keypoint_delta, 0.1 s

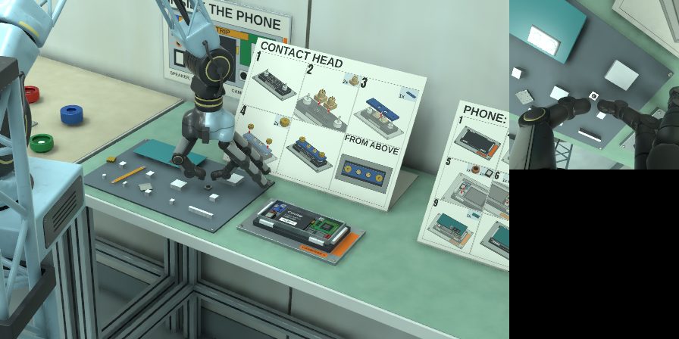R -72 945 1623, 0 100 1, 100 0 -6, 9, tips 0 -17 157, 30 124 157, 0 15 160, -30 124 157. Camera 975, 2 49 87, 100 -3 0

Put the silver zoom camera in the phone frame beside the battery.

R500504500505500500496500500t500499500i500499500m500499499r500500501
